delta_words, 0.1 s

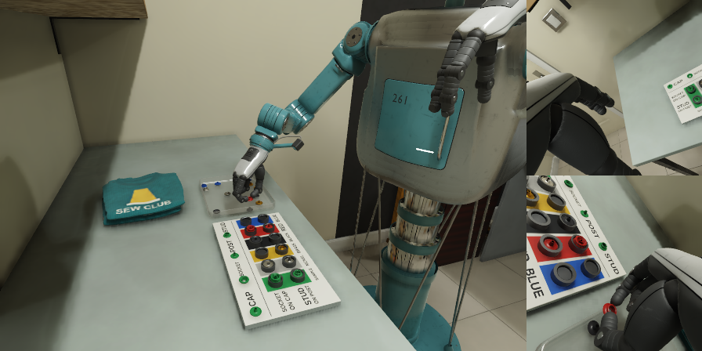R -37 393 723, -2 100 -3, -68 -4 -73, 4, tips 18 32 107, 18 59 109, 6 44 69. L 272 80 435, 0 100 0, 83 0 56, 96, tips 15 12 123, 21 -106 124, 4 -106 125. Base. Camera 429, 0 41 91, 100 0 0

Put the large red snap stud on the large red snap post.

R right 24 up 1 near 46 tipaway 0 close 4t500502498i501496498m500500501 L right 0 tipaway 0 B500500500
